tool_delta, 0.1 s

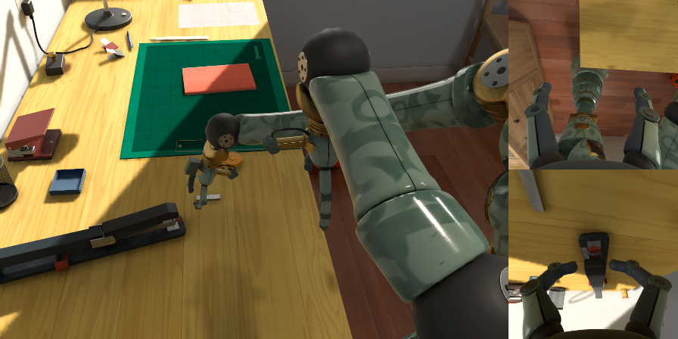R -118 668 641, -40 91 -14, 33 0 -95, 29, tips 0 -20 84, 0 20 85. L 79 391 390, 0 100 0, -9 0 100, 83, tips 0 50 96, 0 -49 97. Camera 740, 1 67 74, 100 -1 0

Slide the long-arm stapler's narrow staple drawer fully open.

R508500517500500500499i500500500 L500500519
